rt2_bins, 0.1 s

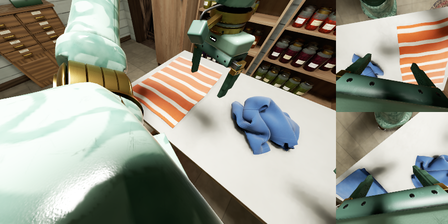R 462 -117 188, 0 0 -100, 0 100 0, 110. L 371 244 216, 0 0 -100, 0 100 0, 110. Base. Head 63 54. Camera 154 63 419, 26 52 -81, 89 -45 0

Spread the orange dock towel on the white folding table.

0 128 128 129 128 128 128 0 128 128 128 128 128 128 0 127 135 130 128 128
